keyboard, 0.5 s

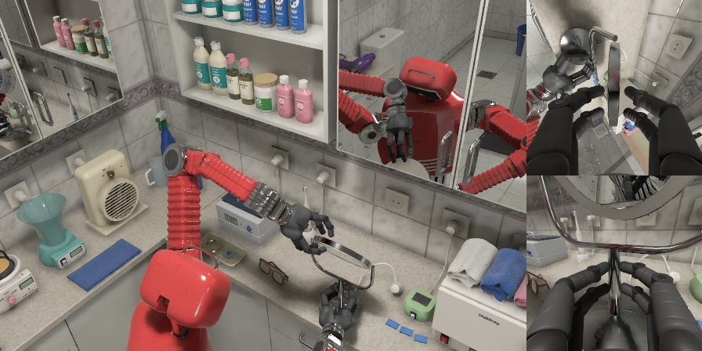R 144 1187 1054, 25 4 97, 97 0 -25, 11, tips 18 -13 145, 18 14 146, -18 15 145, -18 -14 146. L 90 967 1048, 65 75 14, 51 -56 65, 28, tips 18 22 146, 18 -22 146, -18 -22 146, -18 22 146. Camera 1281, -4 58 82, 100 8 0

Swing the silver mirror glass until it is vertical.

R> x11 L> d1 f1 s1 x7 thumb 0 -4 0 index 0 5 0 middle 0 5 0 ring 0 -7 -1
